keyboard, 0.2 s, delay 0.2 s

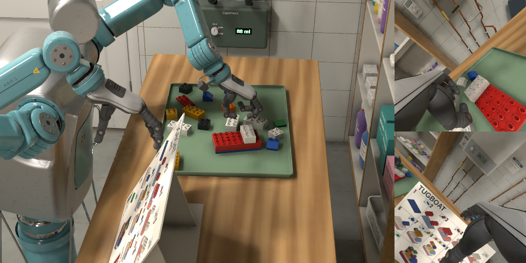R -148 716 1084, 0 100 0, 100 0 -9, 96, tips 15 -12 123, 21 106 124, 4 106 125. L 111 974 1569, 1 100 0, -100 1 2, 14, tips 18 -26 106, 17 -68 108, 6 -43 74. Base. Camera 1036, -1 54 84, 100 1 0

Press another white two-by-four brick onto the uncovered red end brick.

L> a6 f9 w14 e3
